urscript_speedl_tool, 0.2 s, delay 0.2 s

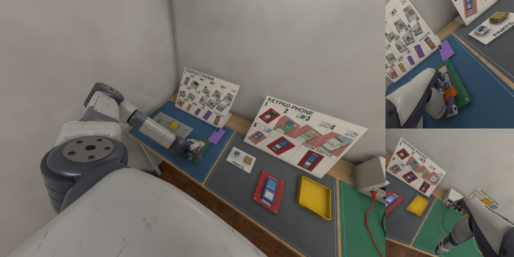R 554 274 -64, 0 100 0, 62 0 78, 96, tips 15 -12 123, 21 106 124, 4 106 125, -13 107 122, -28 104 102. L 8 675 368, 1 100 -5, -57 -4 -82, 12, tips 17 -28 106, 18 -65 109, 7 -45 64, -10 -42 57, -22 -42 52. Head 39 50. Camera 1540, 0 77 64, 100 0 0

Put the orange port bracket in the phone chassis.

speedl(in_tool([0.000, 0.000, 0.000, 0.00, 0.00, 0.00]), a=5) # right
rq_move(0) # right
set_thumb([0.000, 0.000, 0.000]) # right
set_index([0.000, 0.000, 0.000]) # right
set_middle([0.000, 0.000, 0.000]) # right
set_ring([0.000, 0.000, 0.000]) # right
set_little([0.000, 0.000, 0.000]) # right
speedl(in_tool([0.000, 0.000, 0.000, 0.00, 0.00, 0.00]), a=5) # left
rq_move(202) # left
set_thumb([0.000, 0.000, 0.000]) # left
set_index([0.000, 0.000, 0.000]) # left
set_middle([0.000, 0.005, 0.020]) # left
set_ring([0.000, 0.011, 0.011]) # left
set_little([-0.001, 0.005, 0.010]) # left
set_head([0.00, 0.00])
